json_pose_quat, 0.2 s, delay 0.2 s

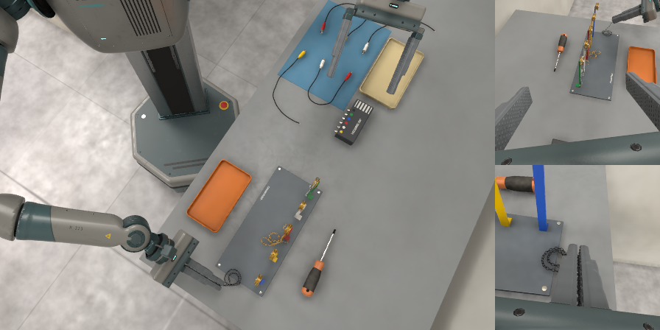R 731 112 883, 56 63 -54, 75 -66 0, 3. L 349 504 1161, 70 -35 -62, -38 -92 9, 128. Camera 697 192 1827, -28 5 -96, 15 99 1
{"right": {"position": [0.731, 0.112, 0.883], "rotation": [0.199, -0.799, -0.362, -0.438], "gripper": 0.003}, "left": {"position": [0.349, 0.504, 1.161], "rotation": [0.126, 0.887, -0.158, 0.414], "gripper": 0.128}}

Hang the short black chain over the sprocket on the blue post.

{"right": {"position": [0.739, 0.143, 0.993], "rotation": [0.200, -0.796, -0.361, -0.442], "gripper": 0.000}, "left": {"rotation": [0.126, 0.887, -0.158, 0.415]}}
